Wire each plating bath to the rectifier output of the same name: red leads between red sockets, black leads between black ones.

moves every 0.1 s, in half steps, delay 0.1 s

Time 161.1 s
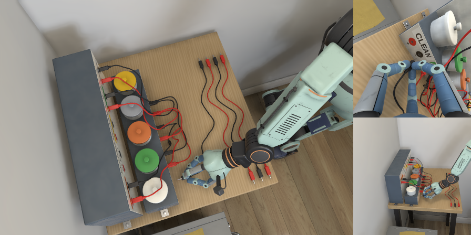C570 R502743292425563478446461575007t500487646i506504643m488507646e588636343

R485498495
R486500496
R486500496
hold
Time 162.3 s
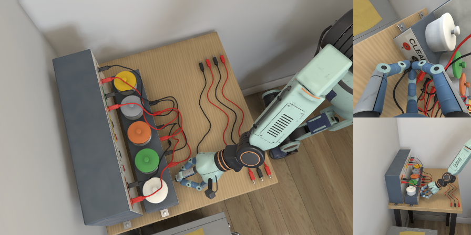C570 R497743290426564480446462575007t500487645i506503643m488506646e586638342

R485502497t500510495i495497496m513490492
R487502498t500513494i494496496m515489491
R486502496t500514493i493496496m518489489
R484504496t500516491i492495494m520488487
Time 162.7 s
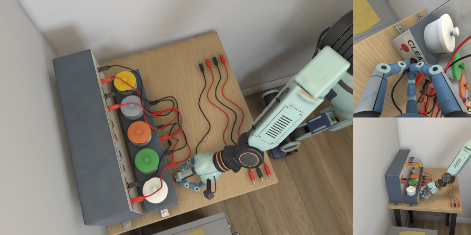C570 R496743290425563480447461575003t500487645i501501640m487505645e586639342

R481504495t500518490i490494493m523487485
Ri492495494m521485485
hold
hold
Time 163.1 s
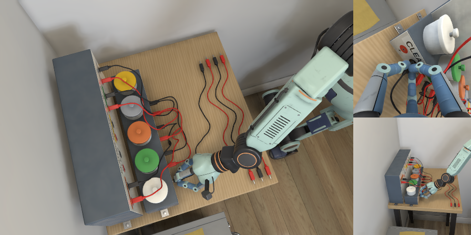C570 R495743290425563480447461575001t500487645i500500639m489506645e585640342

R495502499t500509495i496498497m511492493
R499504503499500503500t500500499i499500500m501500500
R515510510495500519500t500499500i501500500m499500500
R530514513490498536500
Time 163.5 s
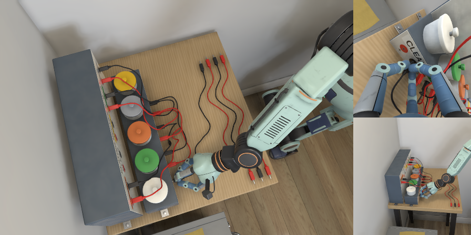C570 R495743290424561480448460576003t500486645i500500639m488507646e585640342

R533514509487496542500m500499500
R524512505489496541500i506504505m502499499
R514508501493498527500t500503499i503502504m506497498
R506504499t500504498i502501502m506497497
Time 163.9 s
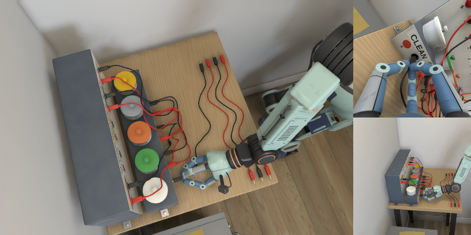C570 R500745292410536474458453578005t500486645i504502642m489506645e584645338

Rt500504498i498499499m506497497
Rt500504498i496498498m506497497
R495500499t500505499i495498498m506496497
R489500497t500505498i495497497m507496496
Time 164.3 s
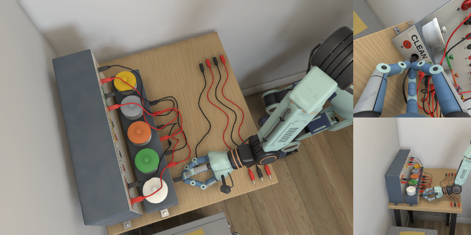C570 R500745292410534474460453578001t500489644i504502643m492505644e583647337

R485498495t500506498i494497497m508495496
R480498493t500507497i493496496m509495495
R477498492t500504498i497499499m506497497
R478500494t500501499i501501501m503499499
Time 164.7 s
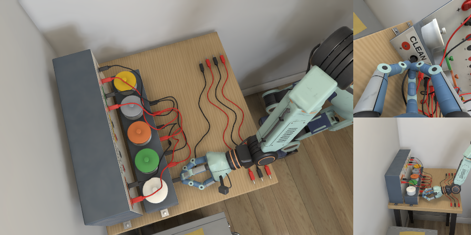C570 R499745291410534474460453578000t500489644i502501642m492504644e583647338

R480498493498498501500t500501500
R479498491
hold
hold
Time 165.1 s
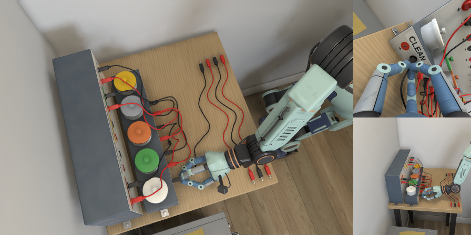C570 R498744291410534473459453578000t500488645i501500641m490503643e583647338

hold
R491502496i503503503m504500501
R502502499t500499500i508505504m500503502
R518494503500502500500t500495501i512508505m495505503
R536480510500504500500t500494501i513508504m493504502
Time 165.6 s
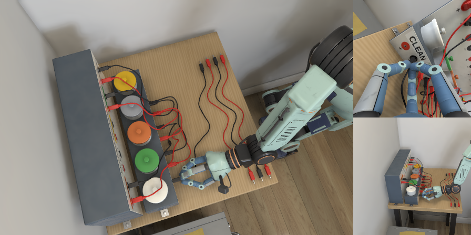C570 R499744292410534473459453578003t500487645i504502643m491505645e583647338

R554456522501514497500t500495501i509505503m494503502
R559438535500526493500
R540440558502538487500
R516454581502546483500
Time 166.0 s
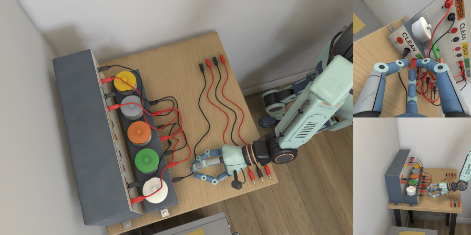C570 R510734298408537485468454583020t500482646i515509647m484509647e591637339

R502464591500550479500
R497468592500552479500
R497472594498552480500
R498480596494552482500
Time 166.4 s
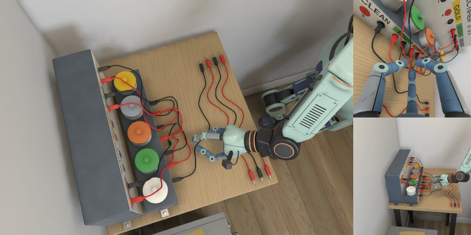C570 R511727318415550517494457590020t500482646i515509647m484509647e597627345

R499488595494554485500
R502492596495556487500t500501500i499500500m501500500
R508502594496554489500t500505498i492496496m508496496
R509510596495554491500t500503500i498499500m502499500
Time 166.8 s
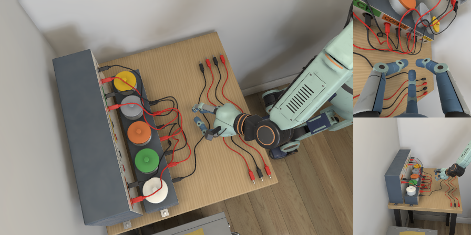C570 R511725339433559544524461589019t500482646i515509647m485509647e597624351

R512520597495556496500t500507497i491495495m509495495
R516526595498556497500t500498501i502501501m498501501
R516528592499554498500t500498501
R517530594499554498500t500497502i505503503
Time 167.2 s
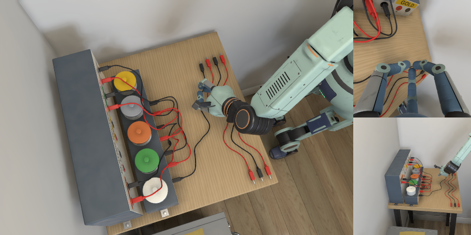C570 R515729360458563565556462573009t500486645i510506644m490506644e591626354

R515534586499548498500m498501502
R512538574499542498500
R506544547500524500500
R502548524500510500500
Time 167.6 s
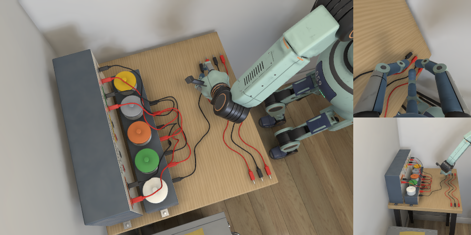C570 R519737378482564574577462551016t500484647i514508647m486508647e583632358

R501532509500502500500
hold
R500500500
R500500500
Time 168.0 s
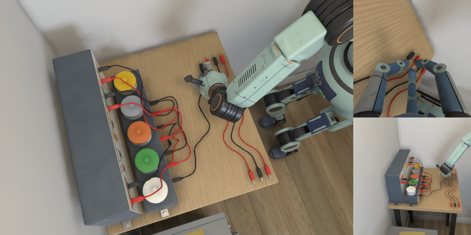C570 R519743380483564575578462550016t500484647i514508647m487508647e580636358

hold
hold
R497508518
R493514536500498500500
R491518544
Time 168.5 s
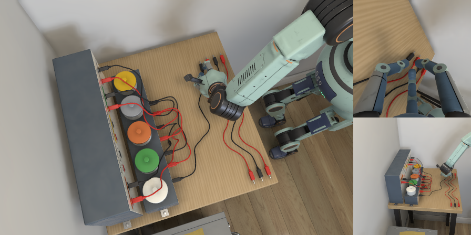C570 R518744383483564575578462550016t500484647i514508647m487508647e579636358

R491518540500498500500
R494522526500498500500
R496526514
R498524504
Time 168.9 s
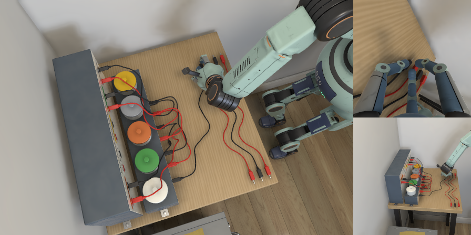C570 R517748390482564574577462551016t500484647i514508647m487508647e577638362

R496520500t500501500i499499500m502499500
R497512499t500505498i494496497m507496497
Rt500508496i488493493m512492493
R500506500t500511495i485491491m516489490
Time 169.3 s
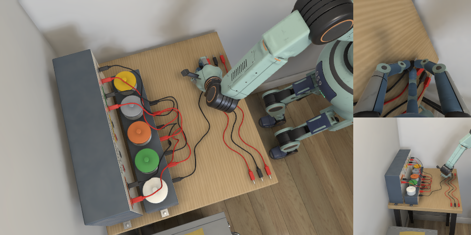C570 R516751390482564574577462551010t500487645i511506645m489509647e575641361

R500506500
hold
hold
R500494500t500510495m514488490
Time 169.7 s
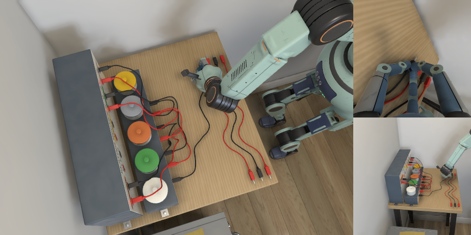C570 R516752390482564575577462551004t500489645i505503642m491509646e575641361

R502482499
R501466495t500508496i495497497m512489492
R503454489t500506497i498499499m510491494
R504450486
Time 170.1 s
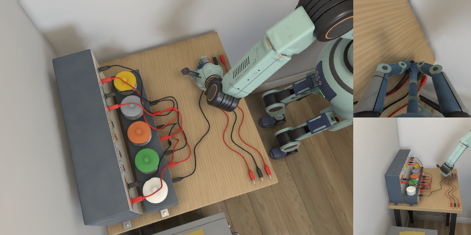C570 R516746389482564574577463551003t500488645i503502641m491509646e576638362

R503454489
R502472492t500507497
R501490497
hold
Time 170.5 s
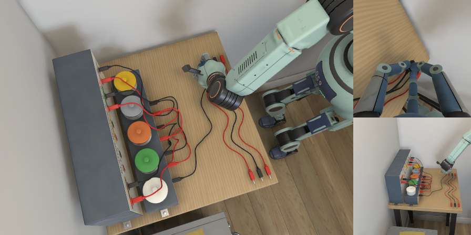C570 R517739387482564574577462551004t500488645i504502641m491509646e581633362

hold
hold
R494478478502486499500
R487456454503472498500
R483436431505460497500
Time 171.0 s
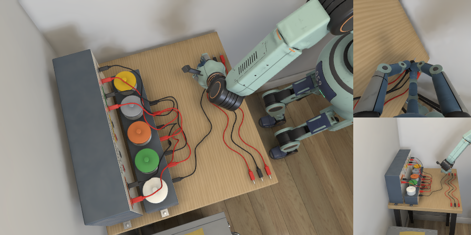C570 R516737385479564574575462554004t500488646i504502641m491509646e582632362

R479424420504450495500
R476420415507446496500
R473422414508446498500t500508496i497499499m510490493
R471432413508448498500t500509496i495498498m512489492
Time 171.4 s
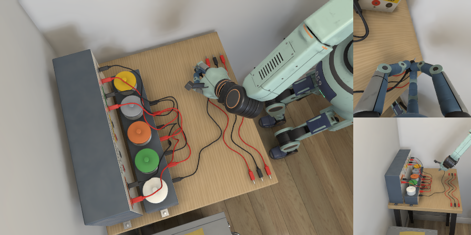C570 R511722369457562565551457575004t500488646i504502641m491509646e592623360

R466440413506448499500t500508496i497499499m510490493
R458450411507446500500t500509496i496498498m512490492
R453460411507448500500t500510494i494497496m514489490
R448470410507448500500t500511494m514488490
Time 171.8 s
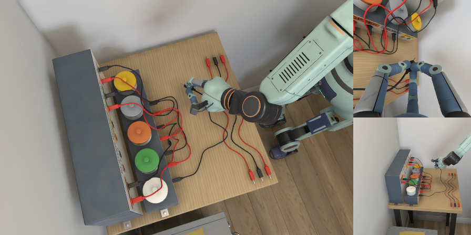C570 R503708349435559547518452586003t500488646i503502642m490509646e599618360

R443480406508446502500
R439488406509446504500
R433494405507446505500
R433498407505446504500
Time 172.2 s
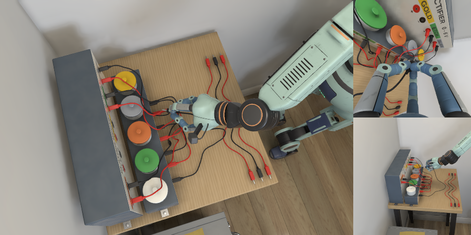C570 R491703328420556523486446583003t500488645i503502642m491509646e598619357

R435500415505450504500
R441506434505464504500
R446514455502478503500
R450522473
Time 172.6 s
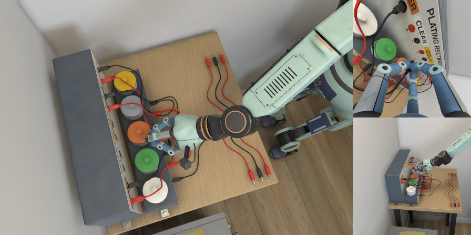C570 R477703309415553497461441571003t500488645i503502642m491509646e592626354

R454524485498496501500
R471514494
R490504499t500507497i498499499m510491494
hold
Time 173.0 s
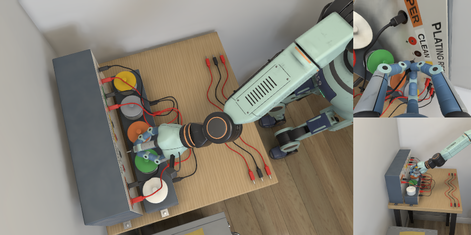C570 R468707305415553493458441569003t500488645i503502642m491509646e586633351

hold
hold
hold
hold
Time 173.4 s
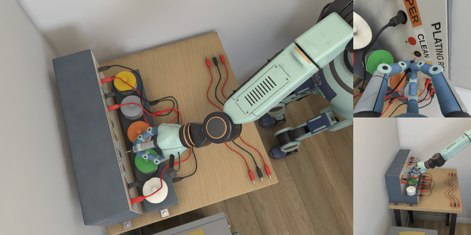C570 R468706305415552493458441569003t500488646i503502642m490509647e586633351

R492500498500498504500
R485502495498494508500
R485504495
R486500496499498503500
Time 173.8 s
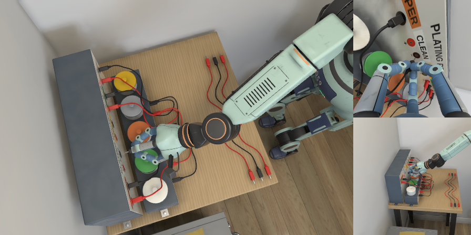C570 R467707304414550491458440568003t500488646i503502642m490509647e585634351

R486498496
R489500497
R492500498
Rt500508496m510491493
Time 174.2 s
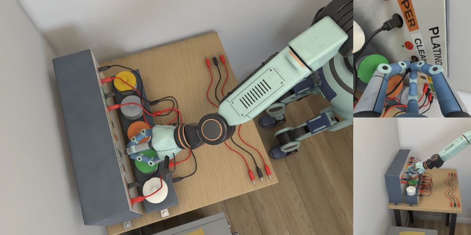C570 R464707303413549490458440568003t500488646i503502642m490509647e583636351

Rt500509495i496498498m512490492
Rt500511494i495497496m514489490
Ri494497496m514488490
hold
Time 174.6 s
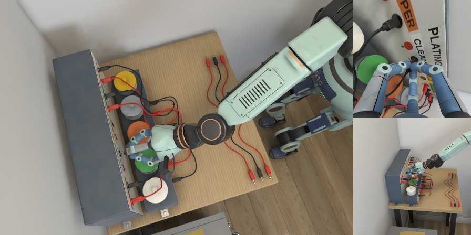C570 R464706303413549490458440568003t500488645i503502641m491509646e583636351

hold
R493502500501498502500t500516491i488493491m520485485
R487502498499498503500t500517490i487492490m522484483
R485502497t500517490i487492490
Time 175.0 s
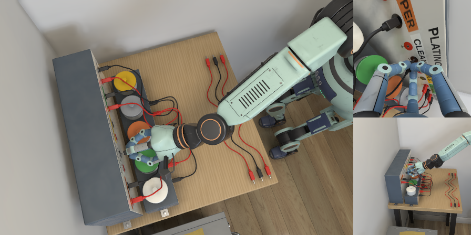C570 R463706303413548489458439568002t500489645i502501641m491509646e583636351

R485504497
R486504496i488493491
R484506496m523484482
R482506497
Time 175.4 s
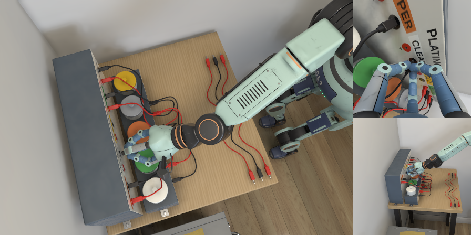C570 R462706303413548489459440568001t500489645i502501640m490508646e582637351

R482506497i488493491
hold
hold
hold
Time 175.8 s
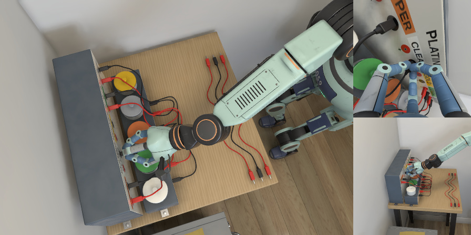C570 R461706303413548489458440568001t500489645i502501640m491508646e581638350

R493506500t500509496i494496496m512491493
R498506504501500502500t500501500i499500500m501500500
R509508508498496508500t500498500i501501500m499501500
R522510515496492516500
R525510516495488519500
